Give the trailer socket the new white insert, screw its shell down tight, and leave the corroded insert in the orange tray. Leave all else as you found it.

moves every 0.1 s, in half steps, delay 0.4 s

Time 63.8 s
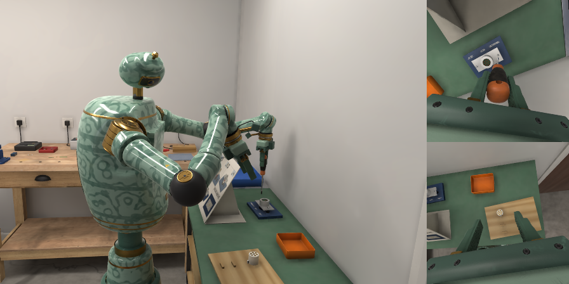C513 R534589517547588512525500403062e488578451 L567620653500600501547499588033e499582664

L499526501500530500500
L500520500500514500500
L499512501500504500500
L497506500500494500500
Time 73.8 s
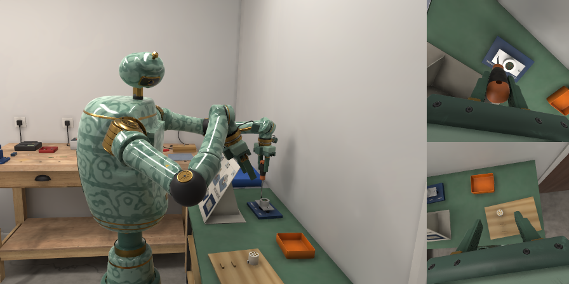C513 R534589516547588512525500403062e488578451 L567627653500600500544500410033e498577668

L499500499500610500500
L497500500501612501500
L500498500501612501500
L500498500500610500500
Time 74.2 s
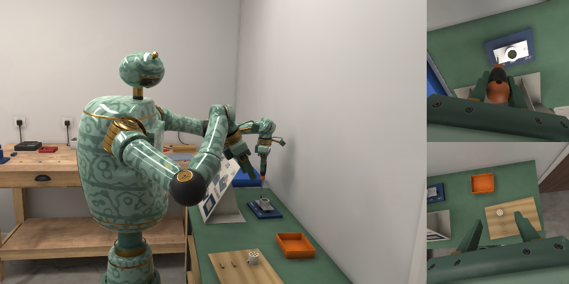C513 R534589517547588512525500403062e488578451 L567626654500600500461500408033e498579667

L499500499500610500500
L499498499500612500500
L500498500500612500500
L500498500500612500500
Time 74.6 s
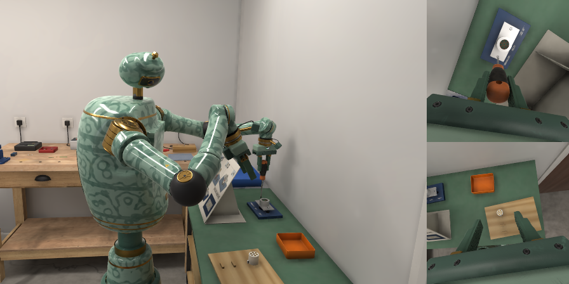C513 R534589517547588512525500403062e488578451 L568626654499600500405500469033e498581665

L499500499500612500500
L499500499500612500500
L500500500500604500500
L500506500500564500500
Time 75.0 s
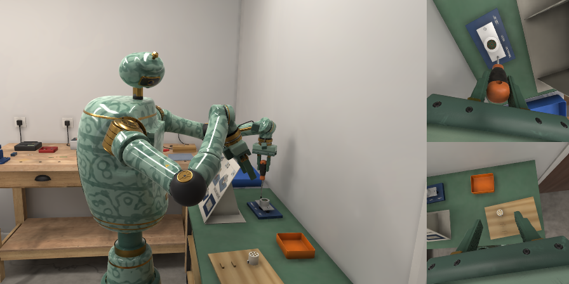C513 R534589517547588512525500403062e488578451 L568626653500600500414500552033e498583664

L499510499
L497508500
L499504499499500499500
hold
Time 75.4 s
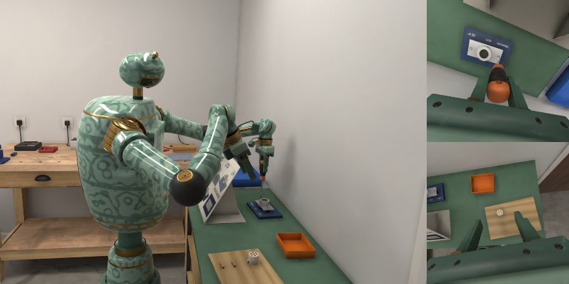C513 R534589517547588512525500403062e488578451 L568627653500600500476500597033e498585663

L500502500
L500502500500492500500
L499502499500452500500
L499502499499410499500
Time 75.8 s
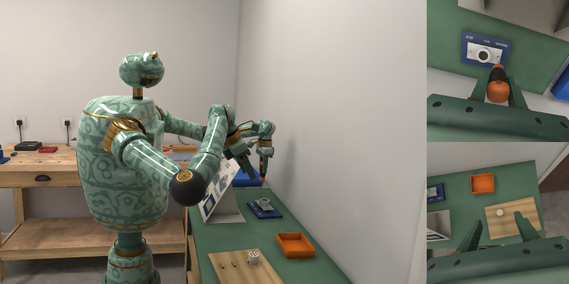C513 R534589516547588512525500403062e488578451 L567628653500600500480500598033e498586663

L499502501499390499500
L500502500499388499500
L500502500499388499500
L500502500499386499500
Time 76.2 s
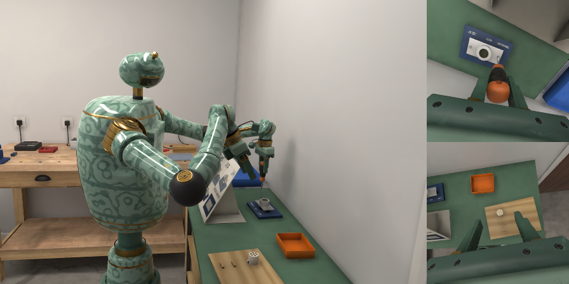C513 R534589516547588512525500403062e488578451 L567628653500600501457499590033e498585663

L500502500499386499500
L500502500499386499500
L500502500499386499500
L500502500499386499500
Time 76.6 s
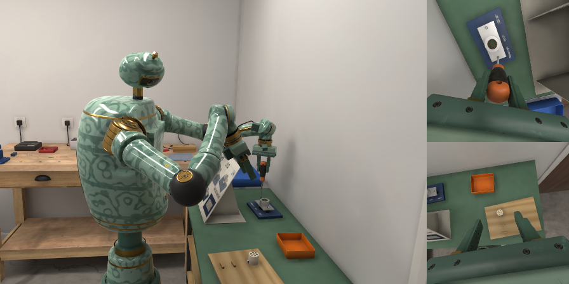C513 R534589516547588512525500403062e488578451 L567628654500600501404500527033e498584664

L500502500499388499500
L500502500499386499500
L500502500499386499500
L500502500499386499500
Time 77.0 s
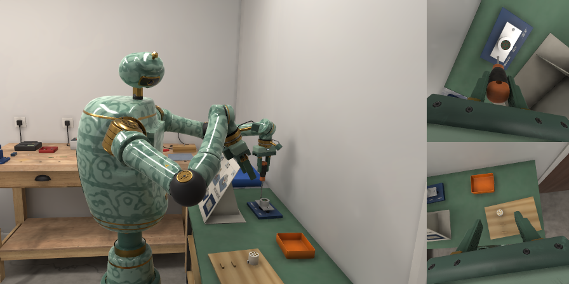C513 R534589516547588512525500403062e488578451 L567628654500600500417500445033e498582665

L500502500499386499500
L500502500500386497500
L500502500500388497500
L500502500500386497500
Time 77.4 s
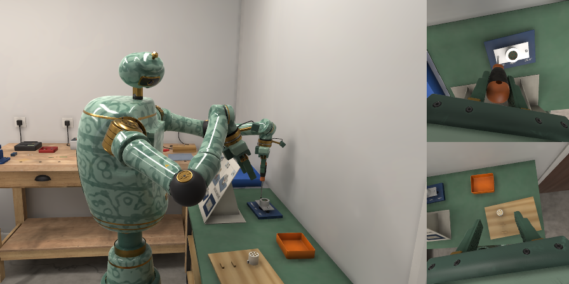C513 R534589516547588512525500403062e488578451 L567628654499600500487500401033e498580666

L500502500500386497500
L500500500500388497500
L500500500500386497500
L500496500500394497500
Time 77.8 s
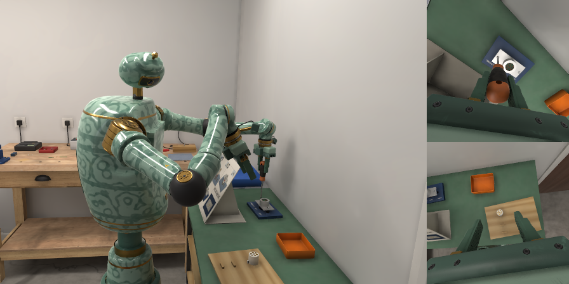C513 R534589516547588512525500403062e488578451 L567628653499600500566500425033e498578667

L500492500499436499500
L501488501499486499500
L500490500501546499500
L497496500500590500500
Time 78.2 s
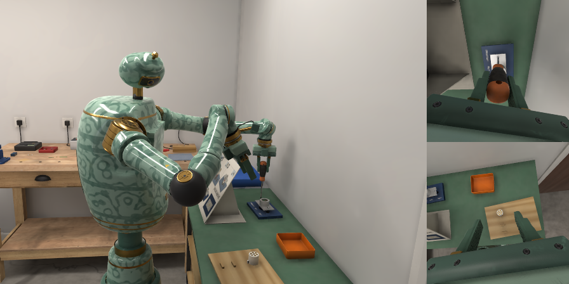C513 R534589516547588512525500403062e488578451 L567628653500600499600500491033e498576669

L497500500501608501500
L500498500501610501500
L500498500501612501500
L499500499500610500500
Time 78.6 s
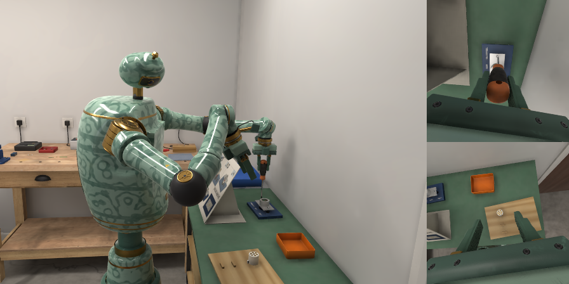C513 R534589517547588512525500403062e488578451 L567626653501600499600499504033e497575669

L497500500500610500500
L499498501501612501500
L500498500501612501500
L501498499500610500500
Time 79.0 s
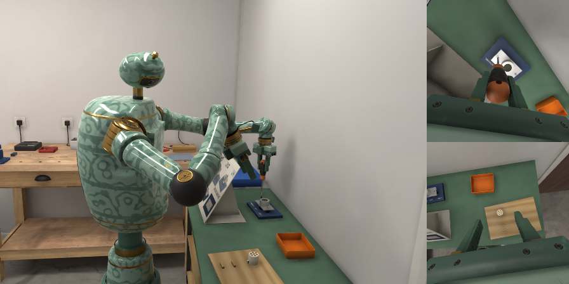C513 R534589516547588512525500403062e488578451 L567626653500600500561500421033e498577668

L500498500500612500500
L499500501501612501500
L500500500501612501500
L499498499500610500500
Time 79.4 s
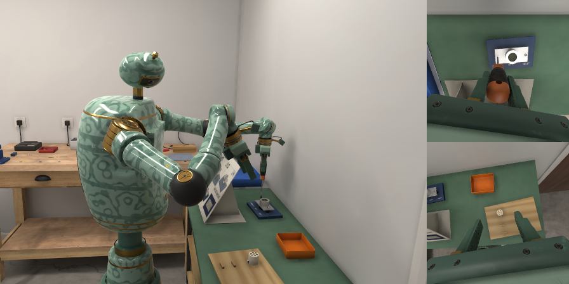C513 R534589517547588512525500403062e488578451 L567626654500600500491500400033e498579667

L499498499500610500500
L500498500500610500500
L499500499500610500500
L499498499500610500500e500516492
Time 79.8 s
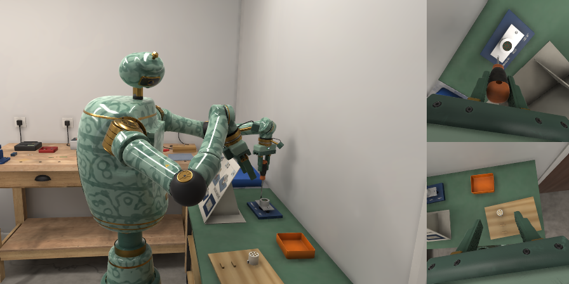C513 R534589517547588512525500403062e488578451 L568626654500600500413500451033e498581665

L500498500500610500500
L500500500500612500500
L499498499501612499500
L497500500501602499500
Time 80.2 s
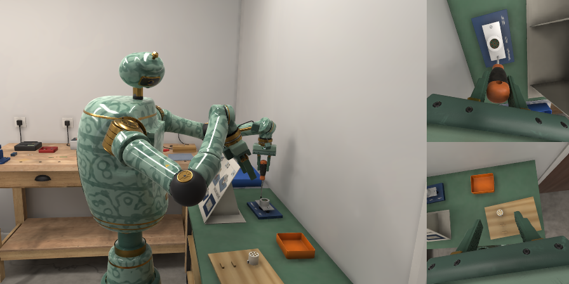C513 R534589517547588512525500403062e488578451 L567626653500600500406500533033e498583665

L499506501500564500500
L500510500
L500508500500504500500
hold
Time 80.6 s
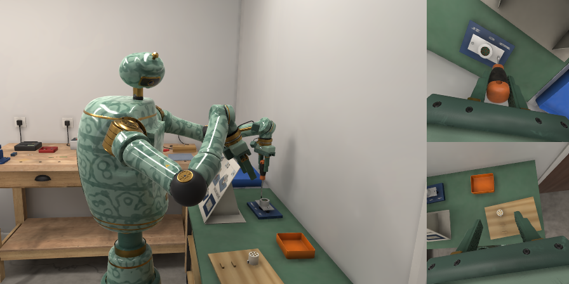C513 R534589517547588512525500403062e488578451 L568626653501600500462500593033e498586663

L499502499
hold
L500502500500490500500
L500502500499452499500
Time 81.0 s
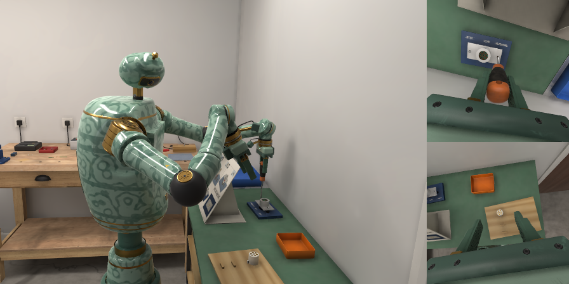C513 R534589516547588512525500403062e488578451 L567628653501600500481500598033e498587662

L499502499499410499500
L499502499499390499500
L500502500499386499500
L500502500499386499500
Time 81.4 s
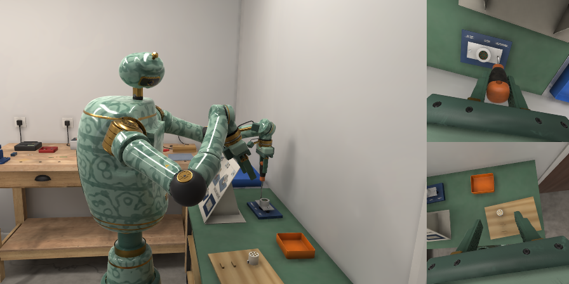C513 R534589516547588512525500403062e488578451 L567628653500600501478500598033e498587662

L499502499499388499500
L500502500499388499500
L500502500497386500500
L500502500499386499500
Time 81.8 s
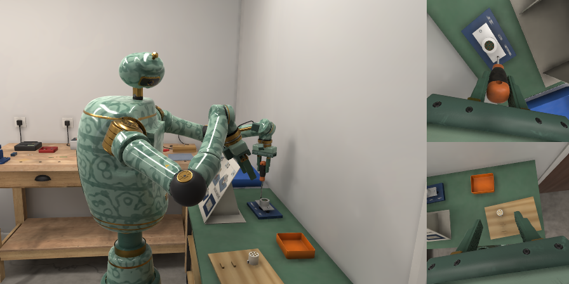C513 R534589516547588512525500403062e488578451 L567628654500600501412500547033e498585663

L499502499499388499500
L500502500499388499500
L500502500499388499500
L500502500499386499500
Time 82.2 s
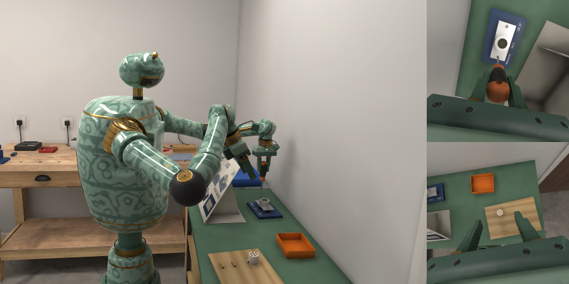C513 R534589517547588512525500403062e488578451 L567628654500600501407500464033e498583664

L499502499499386499500
L500502500499388499500
L500502500499388499500
L500502500500388497500
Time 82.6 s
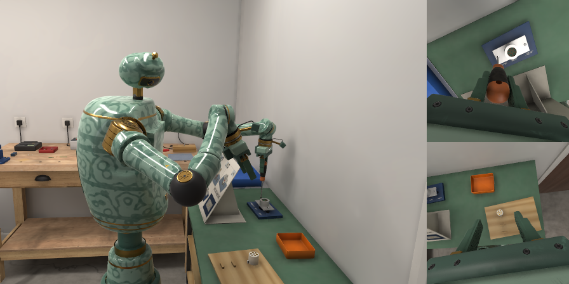C513 R534589516547588512525500403062e488578451 L567628654499600500466500406033e498581665

L500502500500386497500
L500502500500386497500
L500500500500388497500
L500500500500388497500
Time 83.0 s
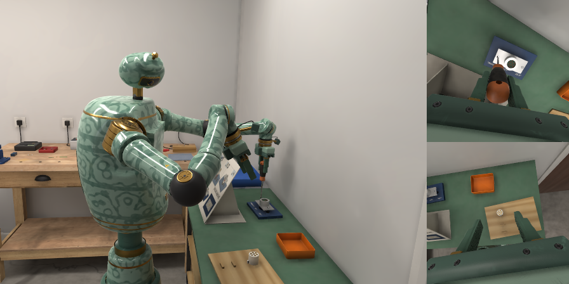C513 R534589516547588512525500403062e488578451 L567628654499600499548500412033e498579666

L500496500499394499500
L500492500501436499500
L500488500501486499500
L499490499500546500500
